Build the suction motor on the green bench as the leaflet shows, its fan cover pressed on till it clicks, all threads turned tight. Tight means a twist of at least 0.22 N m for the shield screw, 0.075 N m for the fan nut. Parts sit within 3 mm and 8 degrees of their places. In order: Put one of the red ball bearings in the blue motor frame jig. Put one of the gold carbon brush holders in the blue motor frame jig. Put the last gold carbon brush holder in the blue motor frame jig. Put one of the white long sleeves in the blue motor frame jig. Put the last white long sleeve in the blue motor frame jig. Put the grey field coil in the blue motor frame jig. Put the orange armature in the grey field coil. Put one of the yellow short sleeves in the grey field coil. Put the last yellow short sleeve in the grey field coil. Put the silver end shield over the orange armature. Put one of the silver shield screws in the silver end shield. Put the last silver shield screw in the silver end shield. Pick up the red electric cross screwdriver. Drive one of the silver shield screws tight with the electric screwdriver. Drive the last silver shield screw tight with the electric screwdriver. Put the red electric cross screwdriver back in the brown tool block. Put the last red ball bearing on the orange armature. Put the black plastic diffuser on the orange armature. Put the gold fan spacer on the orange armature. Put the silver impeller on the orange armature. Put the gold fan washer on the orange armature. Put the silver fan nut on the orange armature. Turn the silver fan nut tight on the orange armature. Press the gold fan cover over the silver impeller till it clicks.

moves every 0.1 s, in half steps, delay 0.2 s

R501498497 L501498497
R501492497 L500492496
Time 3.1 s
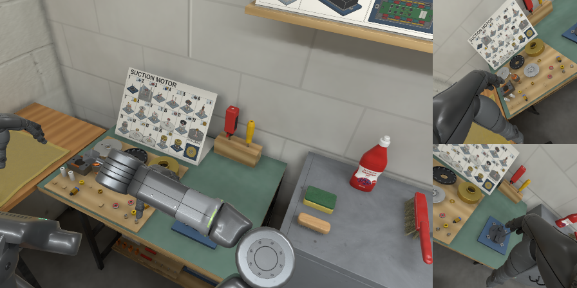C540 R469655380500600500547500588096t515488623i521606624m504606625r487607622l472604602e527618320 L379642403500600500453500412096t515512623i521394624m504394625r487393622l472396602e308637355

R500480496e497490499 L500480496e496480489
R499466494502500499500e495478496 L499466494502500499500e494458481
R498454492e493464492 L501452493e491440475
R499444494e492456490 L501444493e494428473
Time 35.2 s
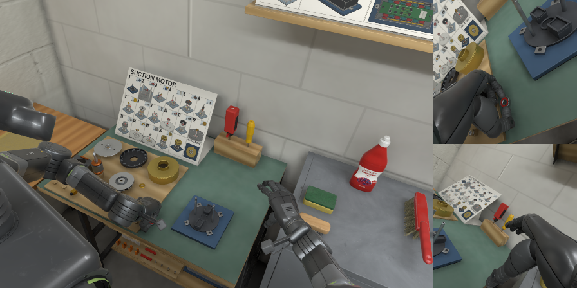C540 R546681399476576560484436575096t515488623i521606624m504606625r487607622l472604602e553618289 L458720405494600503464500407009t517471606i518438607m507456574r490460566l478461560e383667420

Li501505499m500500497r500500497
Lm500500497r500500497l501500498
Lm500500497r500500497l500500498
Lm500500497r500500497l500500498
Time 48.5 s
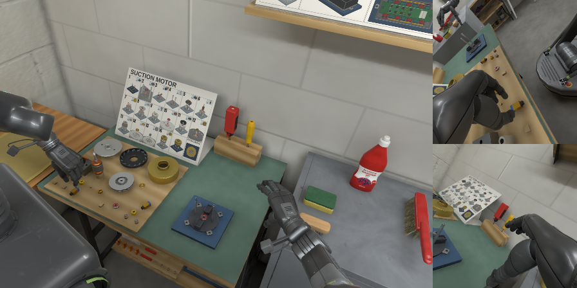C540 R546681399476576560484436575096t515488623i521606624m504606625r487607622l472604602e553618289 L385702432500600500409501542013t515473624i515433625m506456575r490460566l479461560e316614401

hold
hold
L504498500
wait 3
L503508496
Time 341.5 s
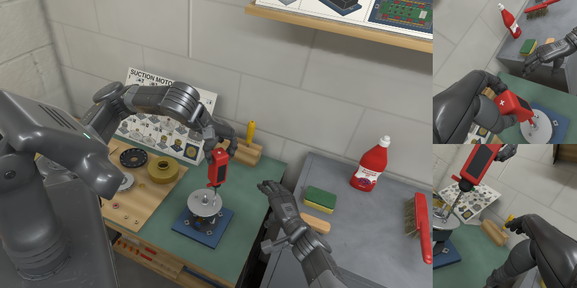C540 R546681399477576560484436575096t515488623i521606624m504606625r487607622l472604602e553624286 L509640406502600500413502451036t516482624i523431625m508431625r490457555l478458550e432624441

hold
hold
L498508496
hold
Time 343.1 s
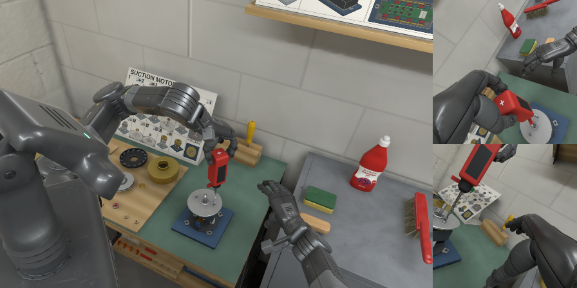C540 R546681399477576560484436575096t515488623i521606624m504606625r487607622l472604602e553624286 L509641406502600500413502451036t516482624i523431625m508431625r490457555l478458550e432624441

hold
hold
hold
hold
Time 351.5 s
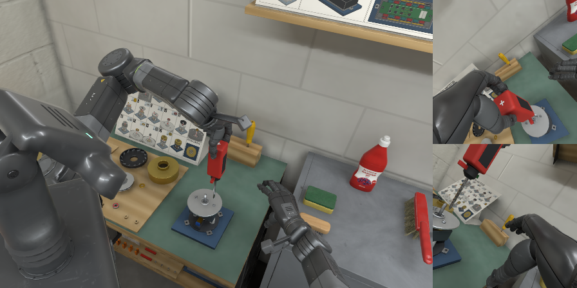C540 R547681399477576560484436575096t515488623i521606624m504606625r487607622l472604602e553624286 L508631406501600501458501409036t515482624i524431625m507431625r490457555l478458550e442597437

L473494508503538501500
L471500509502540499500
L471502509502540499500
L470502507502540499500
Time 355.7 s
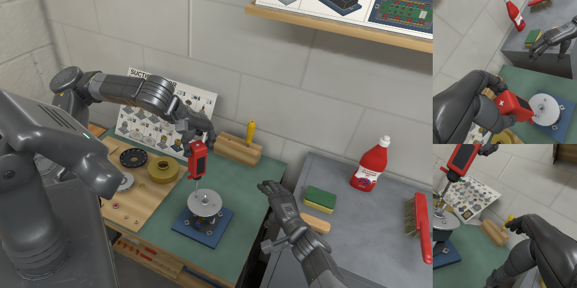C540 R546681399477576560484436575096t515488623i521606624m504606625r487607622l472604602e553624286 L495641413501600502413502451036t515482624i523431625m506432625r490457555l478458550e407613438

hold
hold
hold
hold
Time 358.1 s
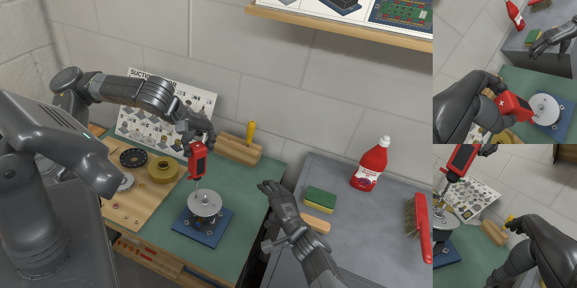C540 R546681399477576560484436575096t515488623i521606624m504606625r487607622l472604602e553624286 L495641413501600502413502451036t515482624i523431625m506432625r490457555l478458550e406613438

hold
hold
hold
hold
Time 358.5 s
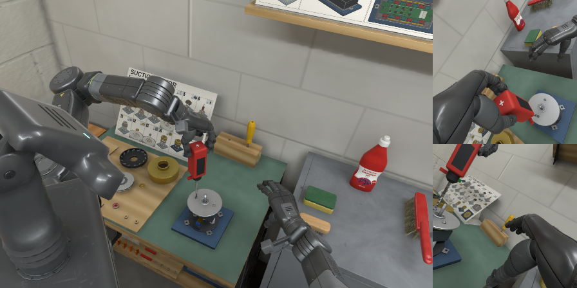C540 R546681399477576560484436575096t515488623i521606624m504606625r487607622l472604602e553624286 L495641413501600502413502451036t515482624i523431625m506432625r490457555l478458550e406614438

L499506498
hold
hold
L498506496
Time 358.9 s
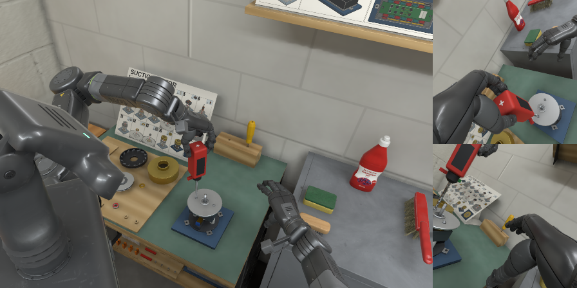C540 R546681399477576560484436575096t515488623i521606624m504606625r487607622l472604602e553624286 L495641413501600502413502451036t515482624i523431625m506432625r490457555l478458550e406614438

Lt502458484m499520492
hold
hold
hold
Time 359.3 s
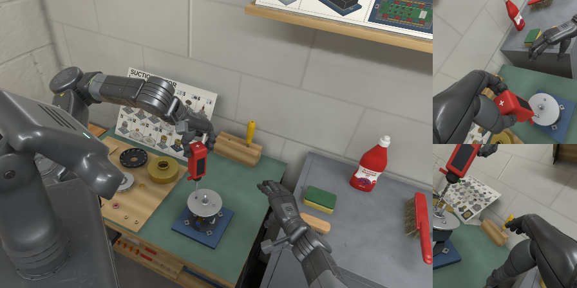C540 R546681399477576560484436575096t515488623i521606624m504606625r487607622l472604602e553624286 L495642413501600502413502451036t515482624i523431625m506432625r490457555l478458550e406614438

hold
L500506496t495458484i499521494m501518493
hold
Lt488458484i500522493m501515493
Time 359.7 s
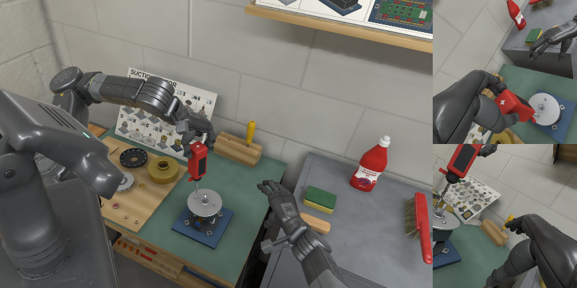C540 R546681399477576560484436575096t515488623i521606624m504606625r487607622l472604602e553624286 L495642413501600501414502450035t522481624i522430625m505434625r490457555l478458550e406614438

hold
Lt484458484m499514494
Lt483457483
Lt482457483
L500502496
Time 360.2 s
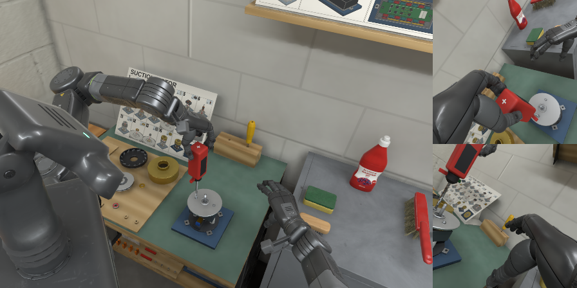C540 R546681399477576560484436575096t515488623i521606624m504606625r487607622l472604602e553624286 L495642413501600502414502448034t527481624i522429625m506436624r490457555l478458550e407613438

L500500496
L500496496
L500492496
L500490496
hold
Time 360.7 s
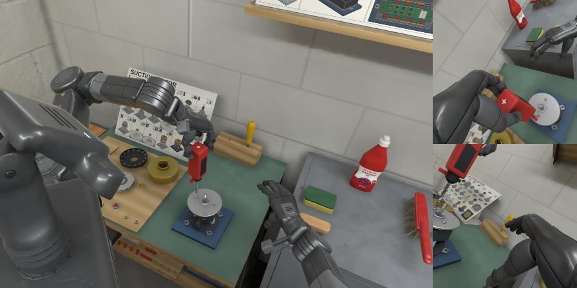C540 R546681399477576560484436575096t515488623i521606624m504606625r487607622l472604602e553624286 L495642413501600501414501448034t527481624i522429625m505435624r490457555l478458550e407613438

hold
hold
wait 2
L500490496500498500500
L500490496500490500500
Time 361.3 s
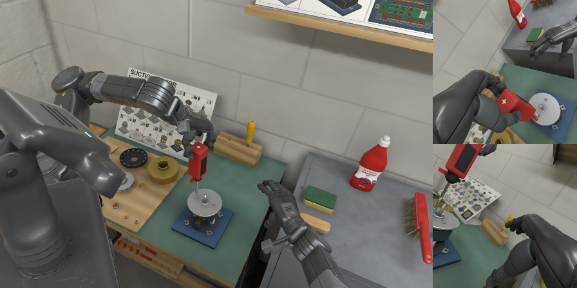C540 R546681399477576560484436575096t515488623i521606624m504606625r487607622l472604602e553623285 L495641413501600502414502448034t527481624i522429625m505435625r490457555l478458550e407613438

L497490495500480500500
L497490495500474500500
L496492497500472500500t485458483i500522493m501516493e523480501
L496492497500472500500e523484504
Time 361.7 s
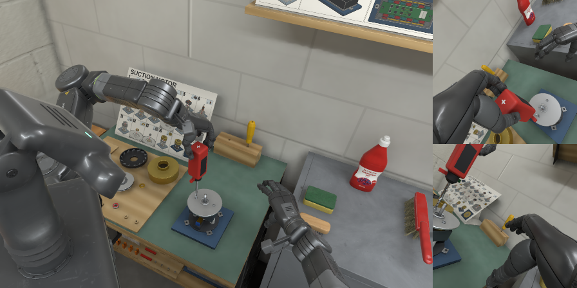C540 R547681399477576560484436575096t515488623i521606624m504606625r487607622l472604602e553623285 L495641413501600502421502438035t523481624i522429625m505434625r490457555l478458550e410612439

L496492497500474500500e526486502
L498492496498480501500t489459483i498520494
L498492496498490501500
hold
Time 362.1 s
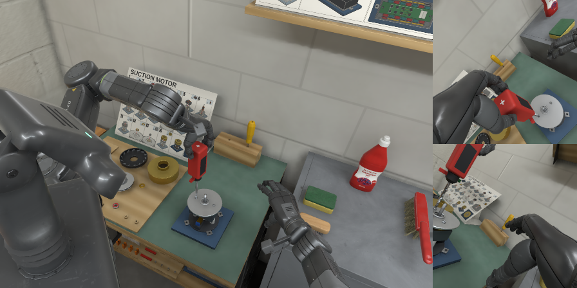C540 R547681399477576560484436575096t515488623i521606624m504606625r487607622l472604602e553623285 L494641413501600502436502423036t516481624i525430625m508431626r490457555l478458550e416609440

hold
L497492495500498500500
L497492495500492500500
L497492495498490501500
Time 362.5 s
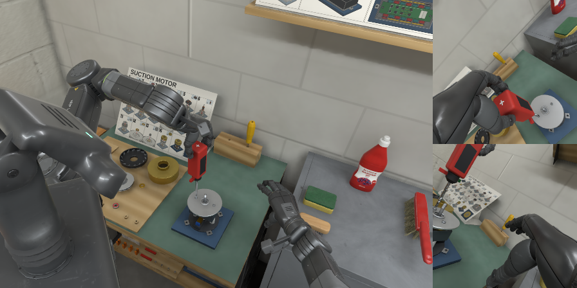C540 R546681399477576560484436575096t515488623i521606624m504606625r487607622l472604602e553623285 L494641413501600502440502420036t513481624i525430625m508430626r490457555l478458550e418608440

L498490496498490501500
Lt496460485m497521491
hold
L497490495501502502500
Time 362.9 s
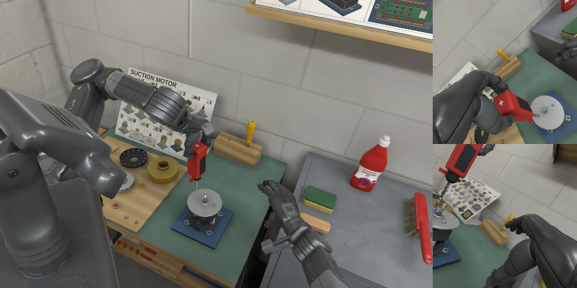C540 R547681399477576560484436575096t515488623i521606624m504606625r487607622l472604602e553623285 L494641413501600502447502415035t510480624i525431625m509430626r490457555l478458550e420608440

Lt500460485m498522491
hold
L498490496498502501500
L498492496498500501500t502459485i497518494
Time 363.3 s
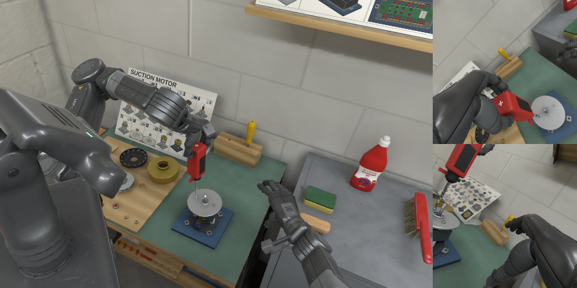C540 R547681399477576560484436575096t515488623i521606624m504606625r487607622l472604602e553623285 L494641413501600503447503415035t509481624i525431625m507430626r490457555l478458550e421607440

L497492495498494501500
L497490495498492501500
Lt504459485m498522490
hold
Lt506459485i497518494
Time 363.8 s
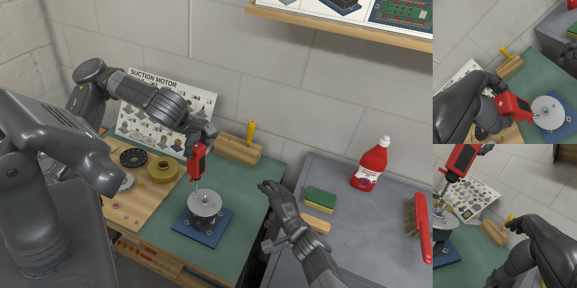C540 R547681399477576560484436575096t515488623i521606624m504606625r487607622l472604602e553623285 L494641413501600502451502413035t509481624i525432625m507430626r490457555l478458550e422607440

hold
Lt507459485
L498488496
L501484497t509459485m499523490
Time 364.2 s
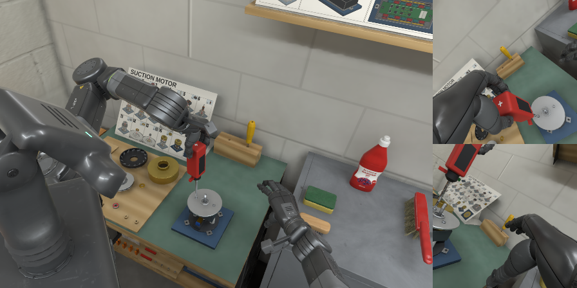C540 R546681399477576560484436575096t515488623i521606624m504606625r487607622l472604602e553623285 L494641413501600502451502413035t508481624i525432625m507430625r490457555l478458550e422607440

L501478497
L498478496t510459485i497518494
L498484496501498502500
Lt510458485m496522491
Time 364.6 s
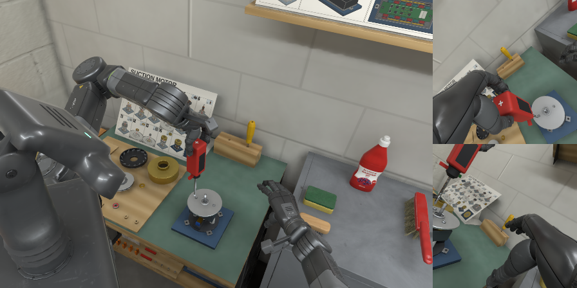C540 R547681399477576560484436575096t515488623i521606624m504606625r487607622l472604602e553624286 L494638413500600501451501413035t509481624i525432625m509430625r490457555l478458550e423606440

hold
Lt510458484
hold
hold
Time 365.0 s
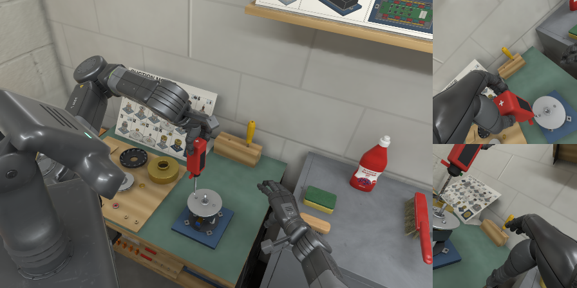C540 R546681399477576560484436575096t515488623i521606624m504606625r487607622l472604602e553624286 L494637413500600502452501412036t513482624i524431625m507431625r490457555l478458550e423605440

L498482496
L501470502
L512470530
L524482564
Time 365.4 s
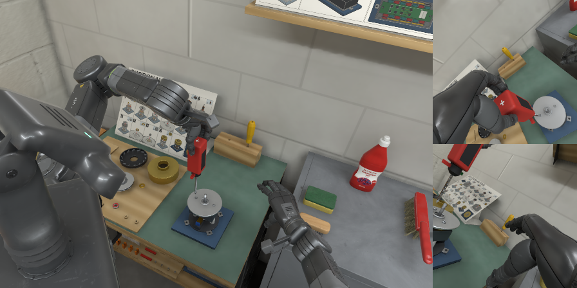C540 R546681399477576560484436575096t515488623i521606624m504606625r487607622l472604602e553624286 L494635413500600502452501413036t517482624i524431625m507432625r490457555l478458550e423605440

L532496594499498498500
L537508608501498497500
L539512611502498499500
L540514610e494510501
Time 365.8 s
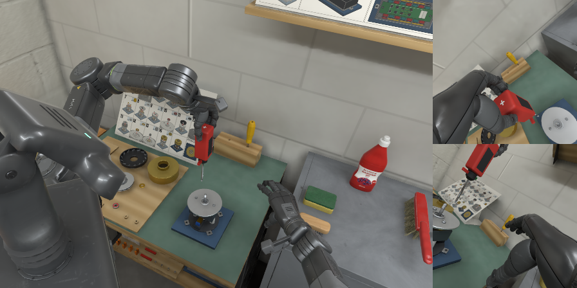C540 R547681399477576560484436575096t515488623i521606624m504606625r487607622l472604602e553624286 L499633427500600501452501412036t517482624i524431625m507432625r490457555l478458550e421607440

L539512609504498498500t503457484i497520494e503506501
L540512610e510504501
L539512611504498498500e522502502
L539512611e526500502
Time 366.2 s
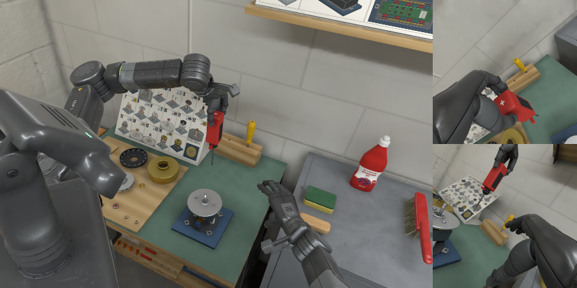C540 R546681399477576560484436575096t515488623i521606624m504606625r487607622l472604602e553624285 L507637449500600502453501412036t517482624i524431625m507432625r490457555l478458550e420609440

L540512613502498499500
L540512610t502458484
L542510609504498498500
L541510608
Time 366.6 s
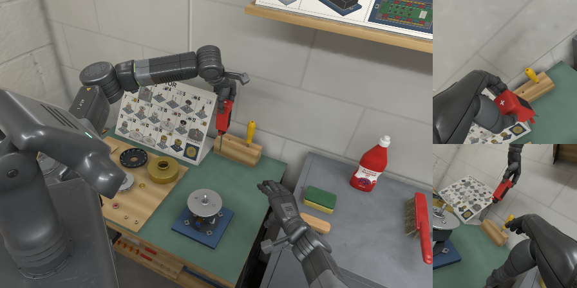C540 R546681399477576560484436575096t515488623i521606624m504606625r487607622l472604602e553624285 L515640473499600502454501411036t517482624i523430625m507432625r490457555l478458550e425609440

L538510602504498498500
L533510589
L521512559
L511514528
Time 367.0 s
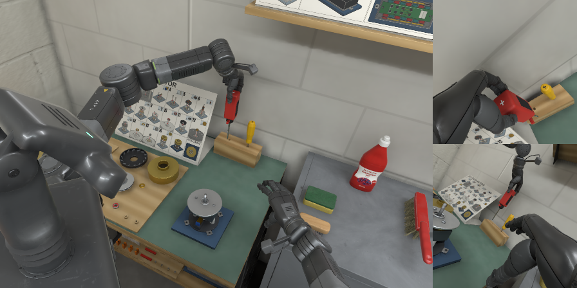C540 R547681399477576560484436575096t515488623i521606624m504606625r487607622l472604602e553624285 L523644494499600502455502411036t517482624i523431625m507432625r490457555l478458550e438610440

L504508507
hold
L500496496502498499500t501458484
L500496496
